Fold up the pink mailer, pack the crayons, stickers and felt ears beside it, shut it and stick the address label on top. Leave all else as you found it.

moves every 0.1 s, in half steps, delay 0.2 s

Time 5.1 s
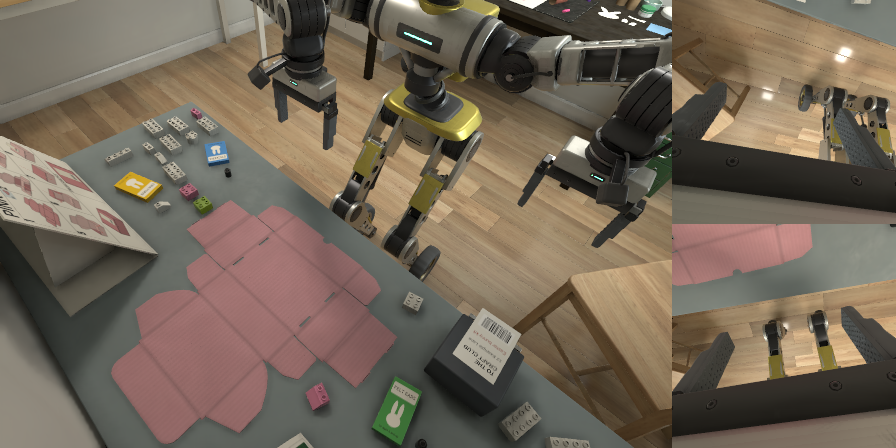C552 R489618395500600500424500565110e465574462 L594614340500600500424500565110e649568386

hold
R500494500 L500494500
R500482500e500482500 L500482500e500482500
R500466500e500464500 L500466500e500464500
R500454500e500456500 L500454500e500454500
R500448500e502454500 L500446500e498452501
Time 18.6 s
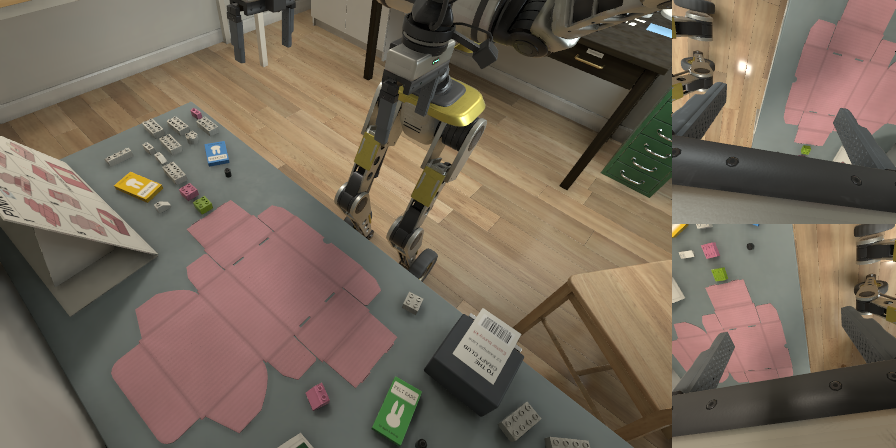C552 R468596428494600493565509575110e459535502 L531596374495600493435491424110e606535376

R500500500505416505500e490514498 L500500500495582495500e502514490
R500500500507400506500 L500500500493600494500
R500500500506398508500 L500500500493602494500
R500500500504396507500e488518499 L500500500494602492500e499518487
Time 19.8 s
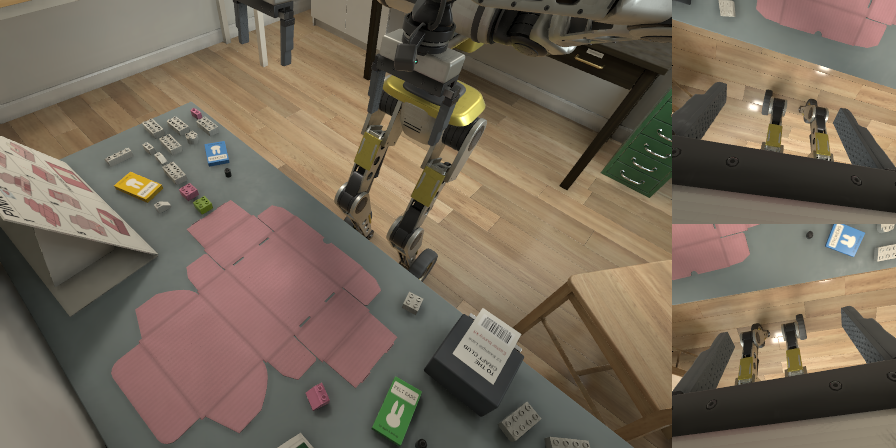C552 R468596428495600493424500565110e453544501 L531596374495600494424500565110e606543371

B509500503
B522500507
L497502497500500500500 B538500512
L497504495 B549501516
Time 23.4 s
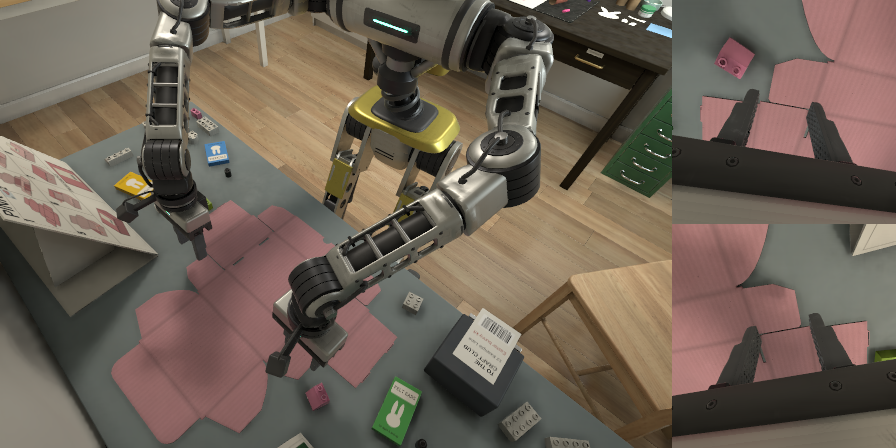C552 R434661354497599489425505566050e433579427 L493661303489599496426495567050e558583338

R500522498499500498496 L498522500503500503496
R502546499495500495500 L496546501505500505500
R502562499 L495562503503500505500
R500562498 L498560501
R502544499 L500544502
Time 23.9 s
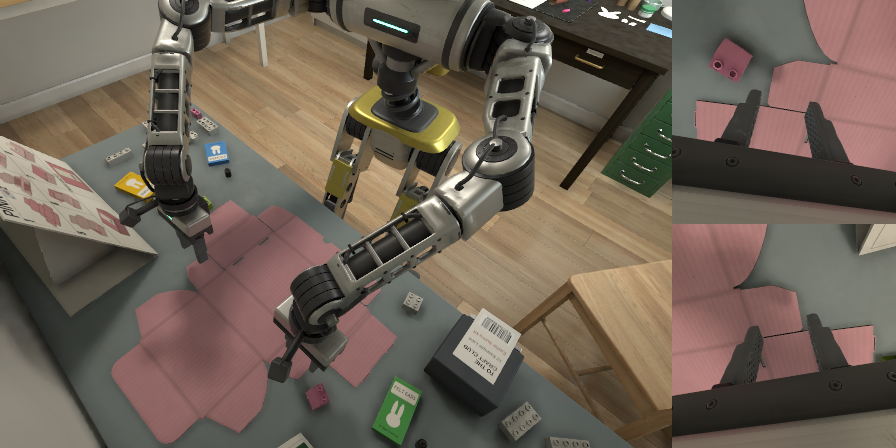C552 R435666354499599487425508566046e434582427 L492666302488599498426492567046e557587338

R503520497 L497522503e488508505
R508504494 L492504506
R511500490 L487502511
R508500492
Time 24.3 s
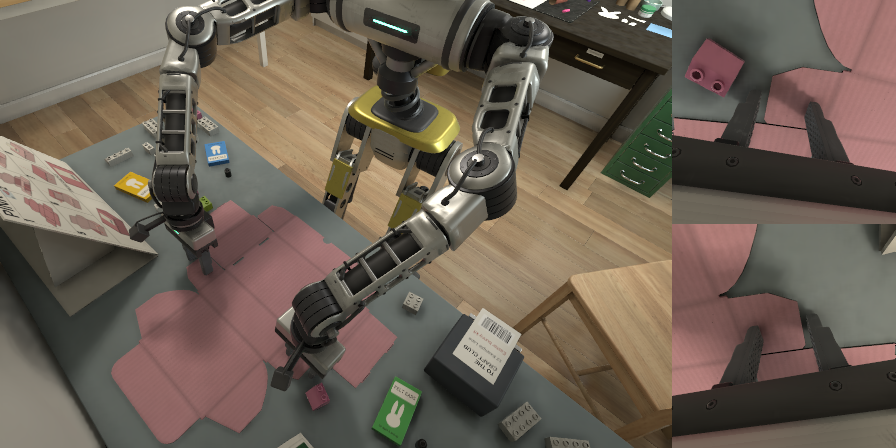C552 R435675354499599487425509566046e435589425 L492675303487599498426491567046e555593340

L492502506
R502492499 L495494505
R503484497 L494486507
R505476495e498480500 L494478507
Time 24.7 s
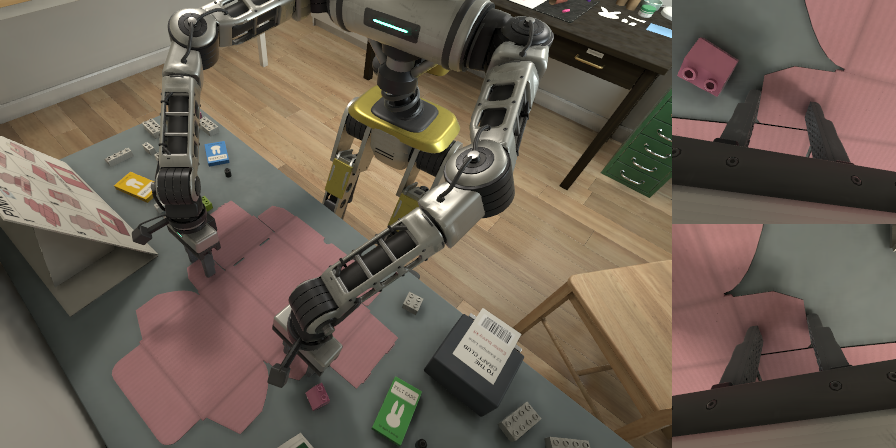C552 R436675352499599487425508566046e436589424 L491675304487599497426492566047e554592341

R508474494 L492474506
R508474492 L490474508
R508480494 L492478508
R500496500 L500494502
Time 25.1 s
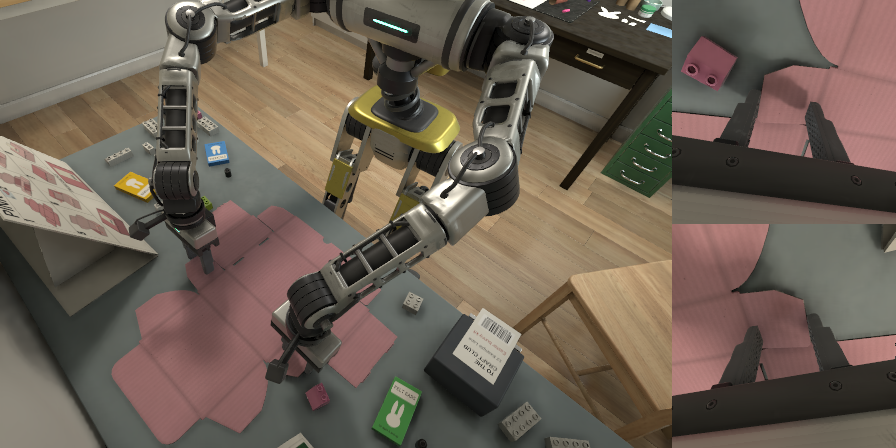C552 R436671352499599487425508566047e436586424 L490671304487599497426492567047e555590340

R492514508 L508514492
R489530512 L511530488
R490534508 L508532494
R498522500 L500522500
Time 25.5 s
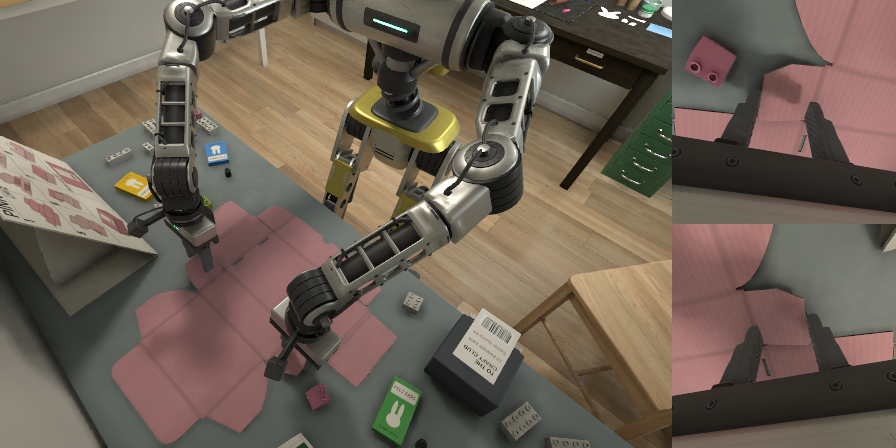C552 R436670352499599487425508566046e435585425 L490671304487599498426492567046e556589340

R508506494 L495506505
R508492494 L494492507
R505484497 L495484505
R508472494497500497500 L492474506503500503500
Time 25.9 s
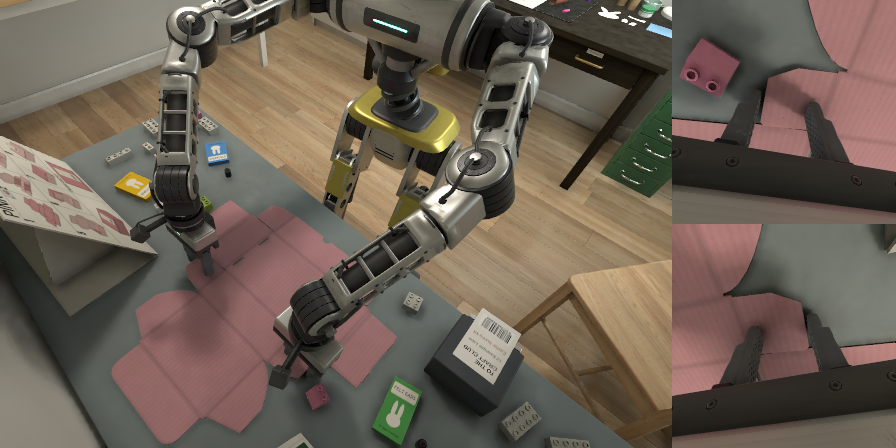C552 R436675353499599486425509566046e436588425 L491675303487599498426491566046e555593340

R511468490494500492500 L489468510507500506500
R516464485492498490500e492482508 L484464515508502510500
R521466483488498489500e492482508 L479466519511502513500e510482492
R526470480487498486500 L474470522513502514500
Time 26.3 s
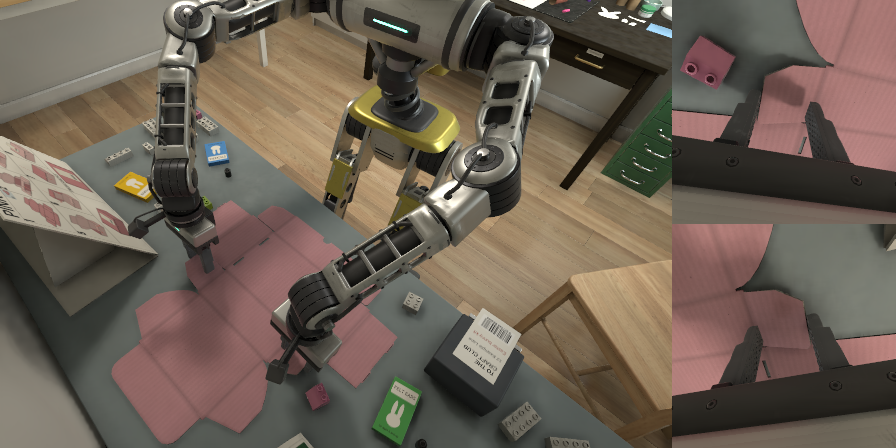C552 R437670352501599485426511566047e435586426 L490670305485599499426489566047e556590339

R529476476487498484495 L470474528513502514495
R532482471485498484500 L468482529515502516500
R535490470484500482496 L465490530516502518496
R535498470483500479500 L465500530518500519500
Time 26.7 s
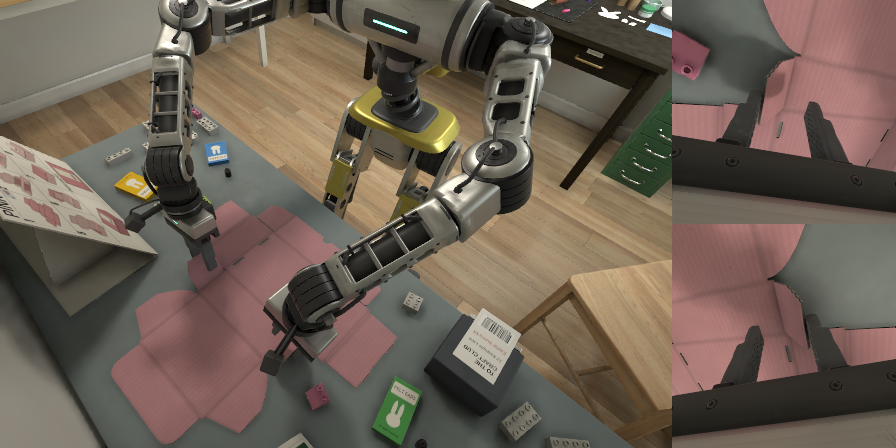C552 R442663348510597477426523564042e433584428 L485663309476597507428477566042e558587338

R532504471482498481496 L467504531518500519496
R530514472487498486500 L470514529515502516500
R529522474490500489500 L471522526509502513500
R524530479 L476530521
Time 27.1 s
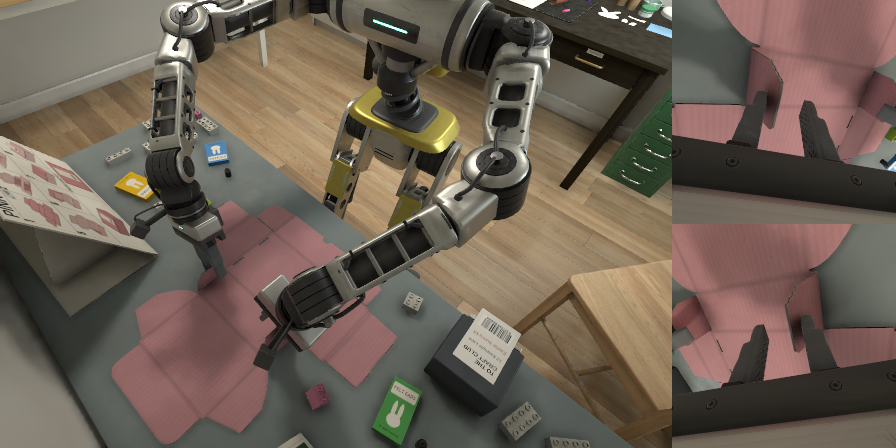C552 R449662341524591465430541559034e433589428 L478662316463591520433459562035e558591339

R518534484 L482534516
R513530489 L487532509
R508526494 L493524504
R503514497e508504492 L497514503
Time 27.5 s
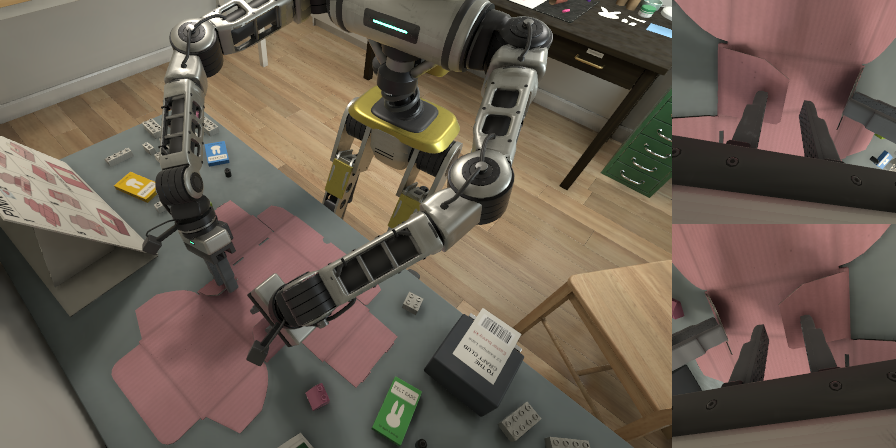C552 R454668336528588461432547557034e437595425 L472668321458588524436453561034e555597341

hold
hold
hold
R486474515510500509503 L517474488492498490503
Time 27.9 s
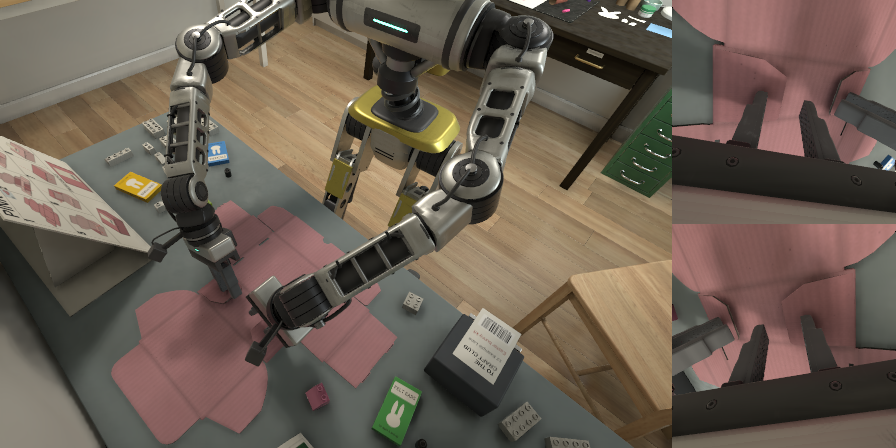C552 R455671336528588461432547557034e439596424 L471671321458588523436453561034e553599343

R471446532518500519510 L535448476483498479510e520434476
R469448542521502524500 L548450473479498476500
R481472549523502524500 L550472488480498474500
R501492560521502524500 L560492509479498476500
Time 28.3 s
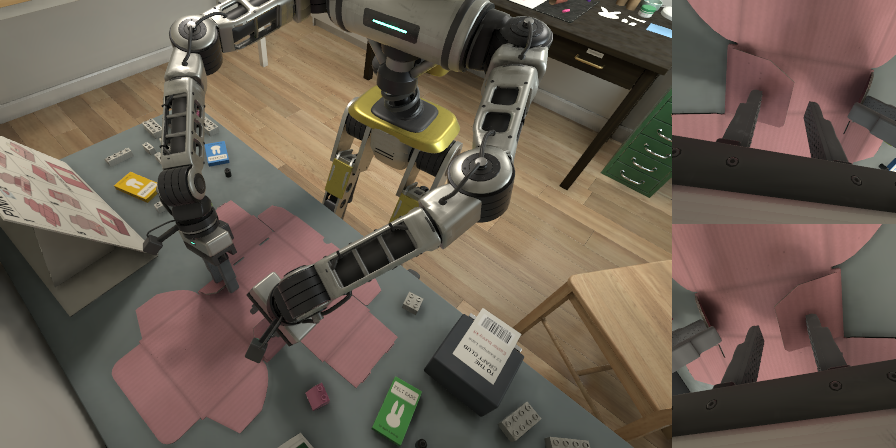C552 R452665339522592467429538560044e437589424 L475666318465592517432462563044e555592340

R521502573517502521500 L571502530481498479500
R533508583515500516500e490456514 L577508544487500484500e549454486
R534512585512500511500e490458516 L579510547492500490500
R532512586 L583512546498500493500
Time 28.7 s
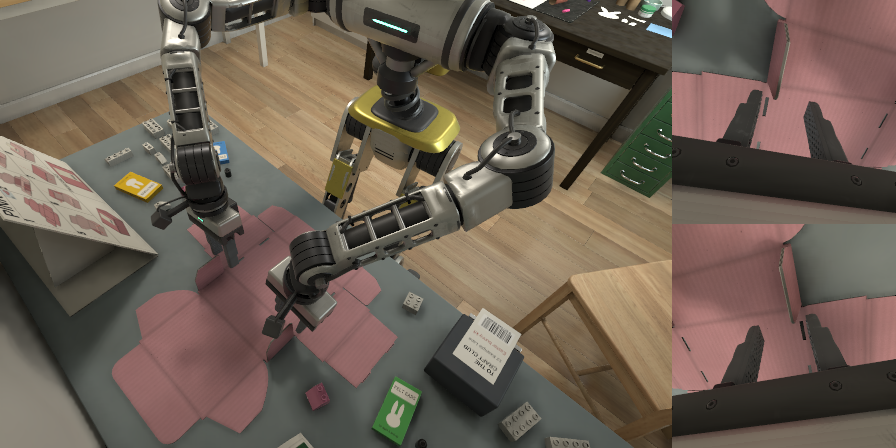C552 R452662352504598482426516565044e434579426 L488662320482598502426485566044e563581336

R531512588 L584512542
R531512590503500497500e470500546 L585514540502500499500e578502495
R529516588e469512548 L583514540502500499500e579512499
R531526582e478522538 L578526542e568518501
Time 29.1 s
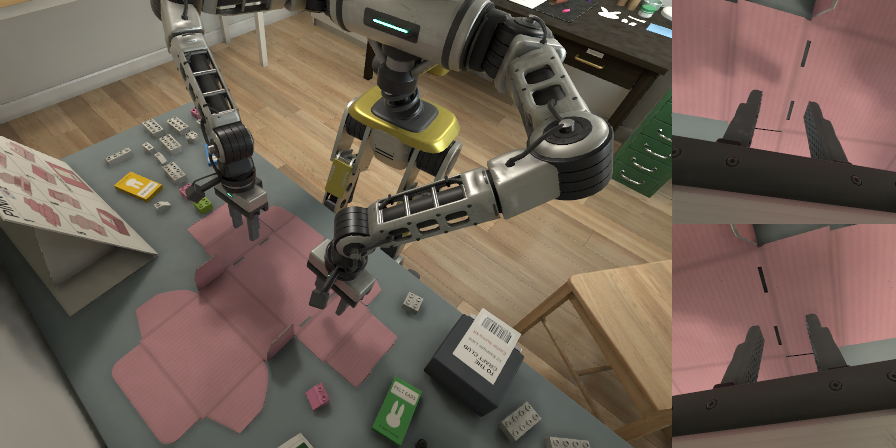C552 R459665371499599486425509566044e430572432 L506665329487599498426491567044e576574334

R532536570e482540531 L564536541e557532504
R521538540e490542516 L537538526e532534504
R507534512 L513534507
R500524498 L500524500
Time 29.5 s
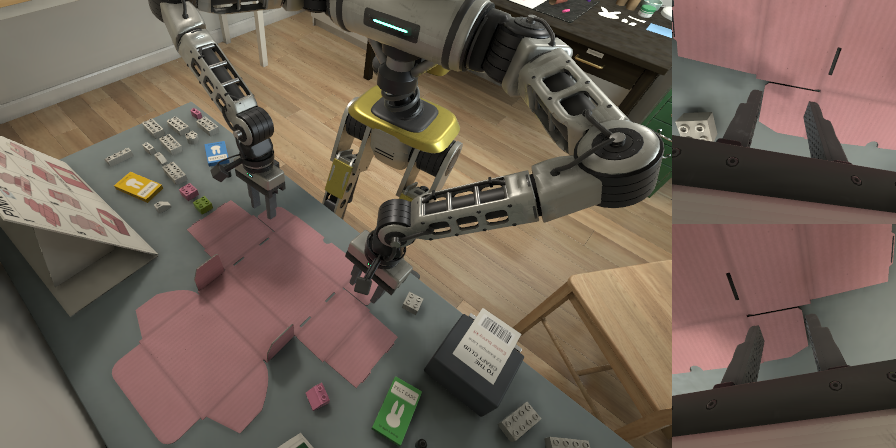C552 R466670389501599487425509566044e425577441 L523670338487599499426491566044e592579334

R503514497 L495514503
R508504494 L492504506
R513502491 L487502511
R508502492 L489502510502500500500
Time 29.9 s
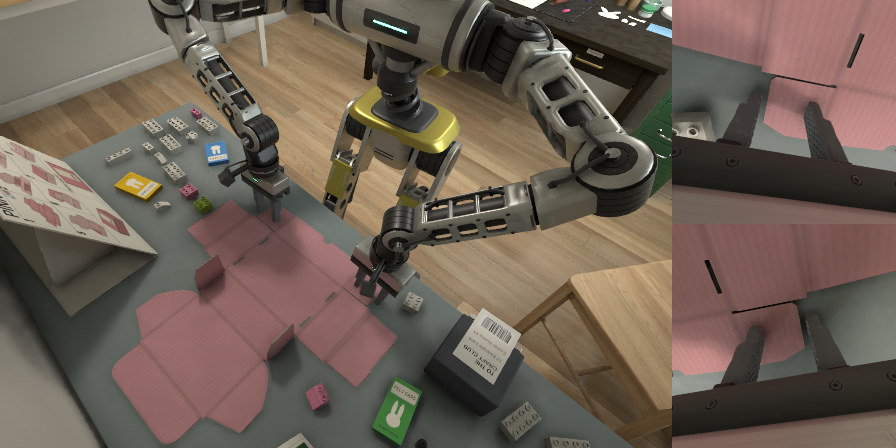C552 R467675390501599488425509566044e425582441 L524675339488599499426492566045e592582334

R505500495
R505492495 L495494505
R505484495 L495484505
R505476495 L492476506
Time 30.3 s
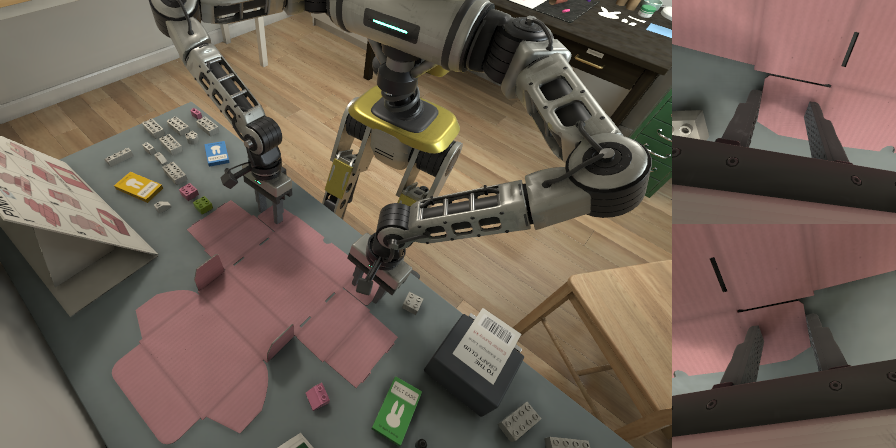C552 R468675389500599488425508566045e426582439 L523675340488599498426492566045e591582334

R508474494 L490476508
R509474490 L490476508
R509478490 L490478508
R500494498 L498494501
